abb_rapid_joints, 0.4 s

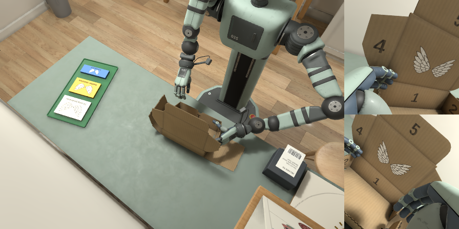R joints 155 -11 8 137 -12 33 10, 448 -81 984, 17 23 -96, 97 11 20, 28, tips 13 19 105, 18 59 105, 3 59 105, -11 60 102. L joints 75 55 61 109 -33 11 -35, 521 86 925, 20 -94 -27, -98 -17 -13, 81, tips 13 21 97, 18 -100 98, 3 -101 99, -10 -100 96. Torso joints 720. Base. Camera 952 234 1878, -38 -30 -88, -58 82 -3
T_ROB_R: MoveAbsJ [155.3,-11.1,8.1,137.4,-11.6,33.0,9.9], vmax, fine, tool0;
T_ROB_R: g_MoveTo 28.3;
T_ROB_R: Set_thumb [12.8,18.5,104.5];
T_ROB_R: Set_index [17.8,59.4,105.4];
T_ROB_R: Set_middle [3.3,59.4,104.8];
T_ROB_R: Set_ring [-10.6,59.9,102.1];
T_ROB_L: MoveAbsJ [75.0,55.1,61.1,109.3,-32.8,10.7,-35.3], vmax, fine, tool0;
T_ROB_L: g_MoveTo 80.6;
T_ROB_L: Set_thumb [12.6,21.0,97.0];
T_ROB_L: Set_index [18.0,-99.8,98.1];
T_ROB_L: Set_middle [3.3,-100.5,99.0];
T_ROB_L: Set_ring [-10.1,-100.4,96.0];
Set_torso [719.6];
Set_base [0.0,0.0,0.0];

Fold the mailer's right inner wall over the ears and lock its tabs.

T_ROB_R: MoveAbsJ [140.1,-9.7,19.3,133.1,7.4,43.1,21.0], vmax, fine, tool0;
T_ROB_R: g_MoveTo 28.0;
T_ROB_R: Set_thumb [12.7,18.8,104.5];
T_ROB_R: Set_index [17.9,59.9,105.4];
T_ROB_R: Set_middle [3.2,59.5,104.8];
T_ROB_R: Set_ring [-10.6,60.5,102.1];
T_ROB_L: MoveAbsJ [74.1,54.7,60.8,108.3,-31.8,10.9,-33.2], vmax, fine, tool0;
T_ROB_L: Set_thumb [10.6,22.0,97.1];
T_ROB_L: Set_index [17.9,-99.0,97.8];
T_ROB_L: Set_middle [3.2,-100.5,99.1];
T_ROB_L: Set_ring [-27.0,-97.4,96.1];
Set_torso [717.8];
Set_base [0.0,0.1,0.0];
